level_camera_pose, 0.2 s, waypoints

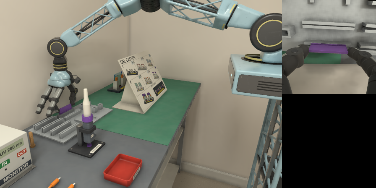R -359 409 935, 0 100 0, -43 1 -90, 74, tips 0 -51 176, 30 123 159, 0 46 178, -30 123 158. Base. Camera 468, 1 34 94, 100 -3 0
R410602484500600500457501410074t500500500i500500500m500500500r500500500 B500500500

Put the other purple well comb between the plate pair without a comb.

R410602484500600500457501410059t500508499i500492506m500489499r500492506
